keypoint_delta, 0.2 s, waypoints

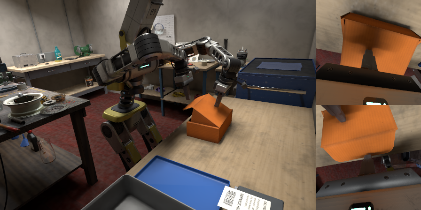R 134 342 933, 20 97 -12, -54 0 -84, 0. L 274 380 907, -23 96 14, -54 0 -84, 0. Base. Camera 508, -2 37 93, 100 6 0

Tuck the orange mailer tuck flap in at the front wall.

R518518508496500507496501507 L501501501499500500499500500 B500500500
